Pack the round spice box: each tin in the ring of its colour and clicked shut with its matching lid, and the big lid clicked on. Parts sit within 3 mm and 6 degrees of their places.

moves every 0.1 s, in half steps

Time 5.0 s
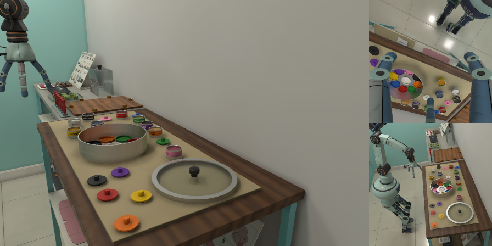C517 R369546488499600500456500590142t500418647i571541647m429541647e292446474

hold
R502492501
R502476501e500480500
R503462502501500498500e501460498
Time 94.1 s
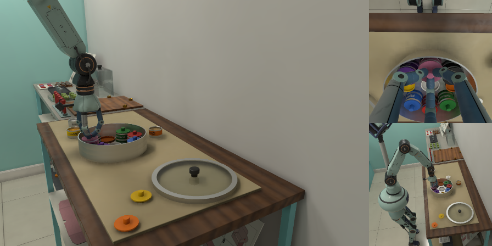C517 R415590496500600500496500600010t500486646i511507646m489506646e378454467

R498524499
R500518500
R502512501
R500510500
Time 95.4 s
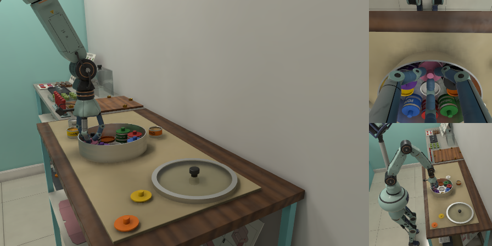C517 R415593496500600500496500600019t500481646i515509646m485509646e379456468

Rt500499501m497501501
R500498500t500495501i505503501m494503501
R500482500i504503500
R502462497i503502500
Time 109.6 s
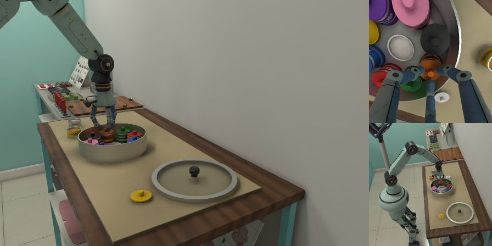C517 R423591526500600500447500585030t500477647i520511647m480512647e382466482

R502448511
R503442524
R509470549
R514502576
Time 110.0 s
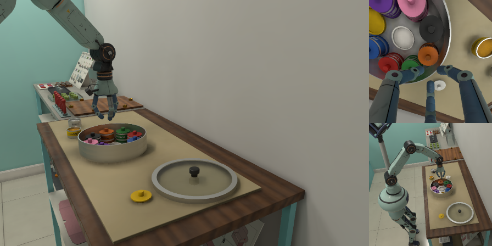C517 R424582534500600500447500585031t500476646i520512647m479512647e379464482

R518524589
R516528588
R514532584
R515536582
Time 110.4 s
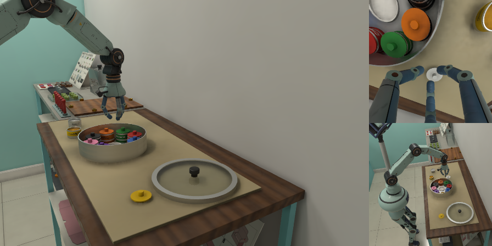C517 R428589553500600499447500585031t500476646i520512647m479512647e383477494

R514538569
R511538553
R507532533
R504522519
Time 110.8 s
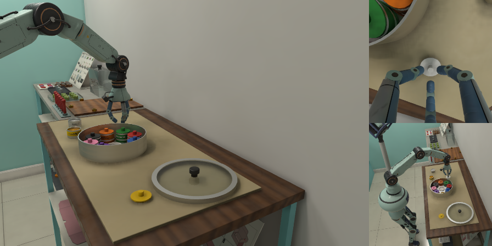C517 R430596563500600499447500585031t500476646i520512647m479512647e385490501

R502510508
R499504502
hold
hold
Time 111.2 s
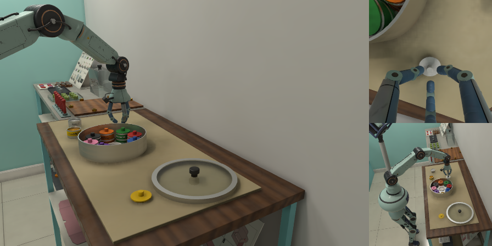C517 R430597563500600500447500585031t500476646i520512647m479512647e386491502

hold
R501516498t500505500i496498500m505497500
R502530497
R501530498t500505500i496498500m505497500
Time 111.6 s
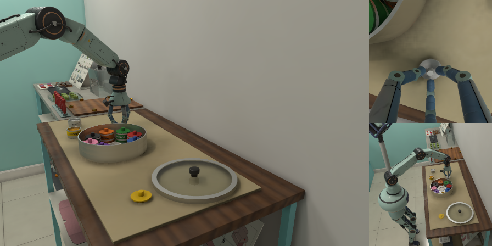C517 R430601563500600500447500585023t500481647i517510647m483510647e386493502

R500520500t500505500i496497500m505497500
Rt500505500i496497500m505497500
R500502500t500505500i496497500m505497500
Rt500505500i495498500m505497500
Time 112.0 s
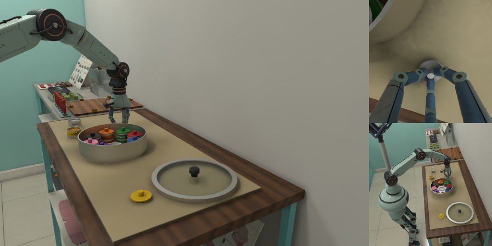C517 R430603563500600500447500585013t500486647i513507647m488507648e387494503

Rt500500499i497499500m501499499
Rt500505497i493496496m507495495
Rt500510494i488493492m513492491
Rt500514493i484491489m518490489
Ri485491490m517491490
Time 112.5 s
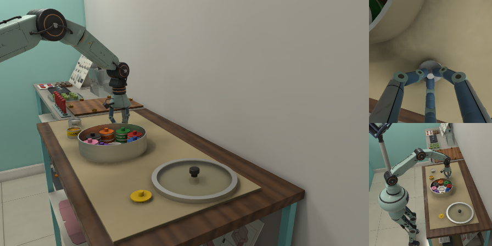C517 R430603563500600500447500585010t500487646i512506646m489506646e387495503

hold
Rt500512494
hold
hold
R497482501
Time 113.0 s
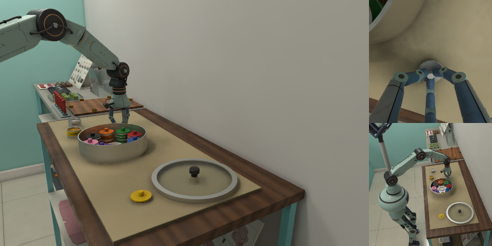C517 R430602563500600500447500585010t500487646i512506646m489506646e387494503

R492462502
R476446503
R460440507
R436452510
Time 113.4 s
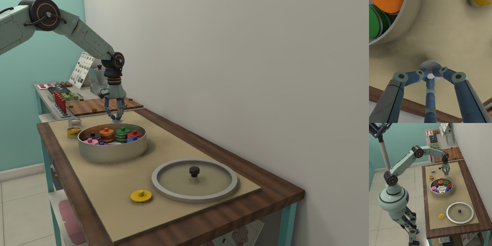C517 R424591564500600500447500585010t500487646i512506646m489506646e383487501

R415470516
R404488518
R401498519
R404502518
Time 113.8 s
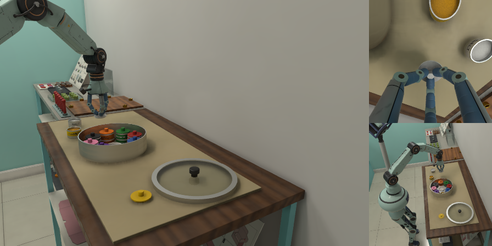C517 R403589568501600500447500585010t500487646i512506646m489506646e372479502

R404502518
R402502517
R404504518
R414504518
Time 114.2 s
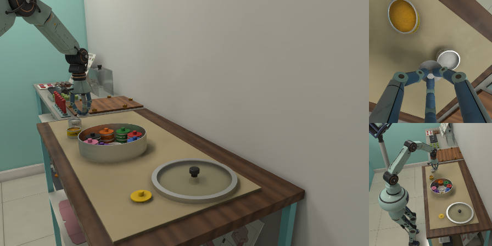C517 R383589572501600500447500585010t500487646i512506646m489506646e362476505

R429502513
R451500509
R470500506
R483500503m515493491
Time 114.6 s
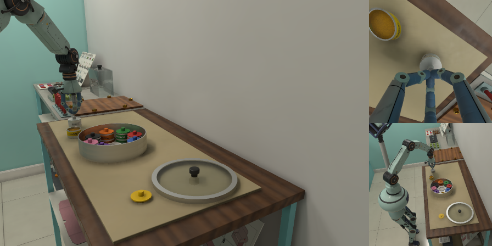C517 R373589574501600500447500585000t500492644i507503643m495503643e357475506

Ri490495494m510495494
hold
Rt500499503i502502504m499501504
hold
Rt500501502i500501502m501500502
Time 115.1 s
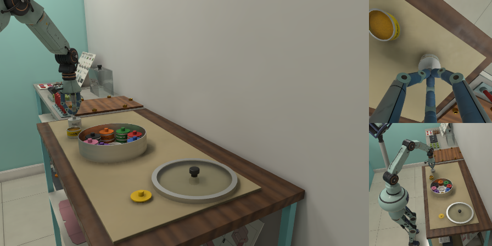C517 R373589574500600500447500585002t500491647i509505646m493504647e356475506

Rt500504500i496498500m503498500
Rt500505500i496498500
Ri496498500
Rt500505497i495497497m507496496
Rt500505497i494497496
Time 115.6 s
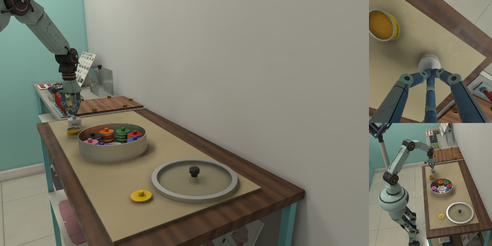C517 R373589574500600500447500585000t500493647i507504647m494504648e356475506

R501500498t500500498i499500497m502499497
R502498497t500490499i508504499m492504499
Rt500484500i513507500m486508500
Rt500486500i512507501m486508500
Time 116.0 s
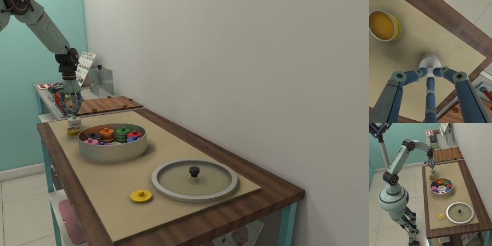C517 R373589574500600500447500585020t500481647i515508646m486509646e357474506

hold
Rm496502500
hold
hold
R501514498t500504500i495497500m504498500
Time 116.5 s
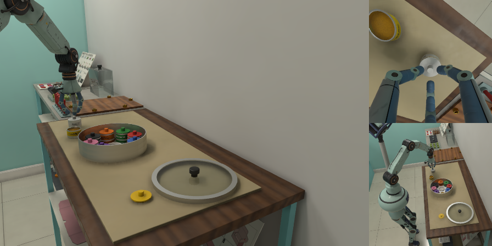C517 R373589574500600500447500585031t500476646i520512647m480512646e357474506

R503528499
R503528499t500504500i495497500m504498500
R500518500t500504500i495497500m504498500
R500510500t500504500i495497500m504497500
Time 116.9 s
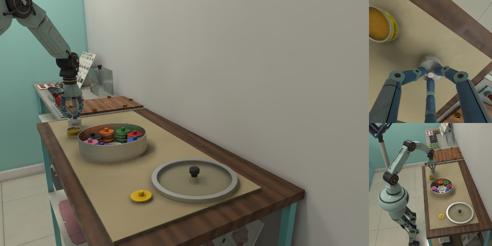C517 R373594573500600500447500585020t500481646i515508647m484510646e357477507

R500504500t500504500i495497500m504497500
Rt500504500i495497499m504497500
Rt500504500i499500499m502499500
Rt500501500i497499499
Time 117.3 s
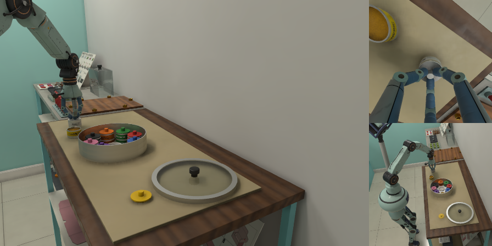C517 R373595573500600500447500585013t500486647i512507647m487508647e357477508

Rt500504498i491495496m508496496
Rt500509495i485491491m514492492
Rt500512493i481489488m517490489
Ri482490489
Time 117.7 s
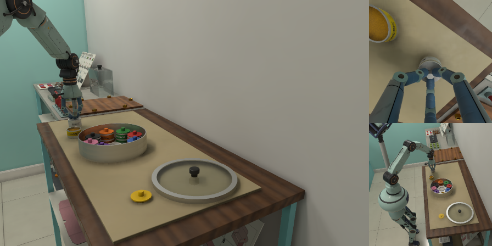C517 R373595573500600500447500585010t500487646i511505647m488507646e357477508

Rt500511494m516491490
Ri483491489
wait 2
R500508500
R500516500
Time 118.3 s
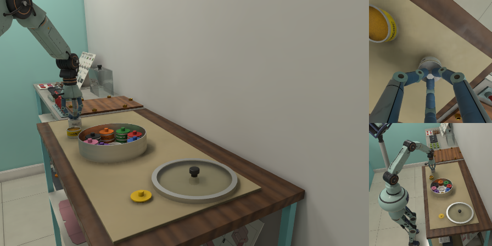C517 R373595574500600500447500585010t500486646i511505646m488507646e357477508

R500520500
R500526500i483493491
R500528500i483491491
hold
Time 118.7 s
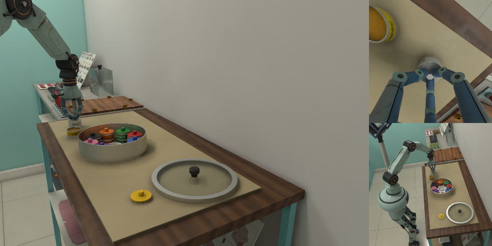C517 R373596574500600501447500585010t500486645i511505646m488506646e357478508

hold
R501508498
R502486497
R507456493
R515428484
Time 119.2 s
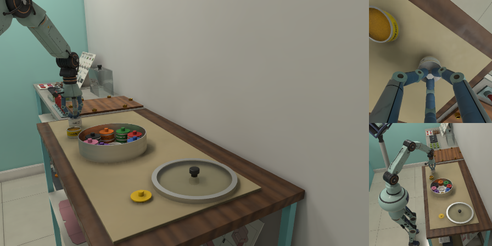C517 R374592573500600500447500585010t500486645i511505647m488507646e357475506

R534428463
R554448444i482492489
R566466433
R568482425
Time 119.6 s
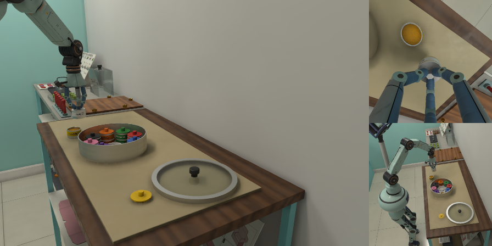C517 R384580562500600500447500585010t500486645i511505647m488507646e361465496

R570490424
R570492424
R571490425
R571490425
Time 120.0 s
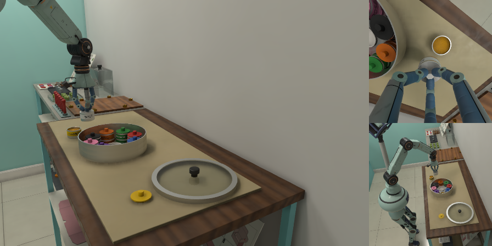C517 R399578546500600501447499585010t500486645i511505647m488507646e367460486

R568492425
R568496425
R571496425
R572496423
